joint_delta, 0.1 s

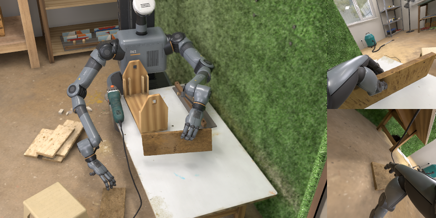R joints 19 47 -34 73 71 -32 -38, 604 -348 50, 14 -6 -99, 78 63 7, 96, tips 17 -36 107, 32 129 107, 6 130 108, -20 130 105. L joints 76 32 -47 58 74 -54 23, 797 49 463, 4 -38 -92, -95 29 -16, 10, tips 17 -32 124, 25 -58 124, 6 -57 124, -13 -57 121. Torso joints 25. Base. Camera 2218 -427 1711, -78 20 -59, 24 97 1

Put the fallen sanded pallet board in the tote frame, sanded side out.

R524488488478554496374500t500500500i500501499m500500501r500500500 L500501501501501500500490t505464484i498520490m500516491r500502499 B500500500
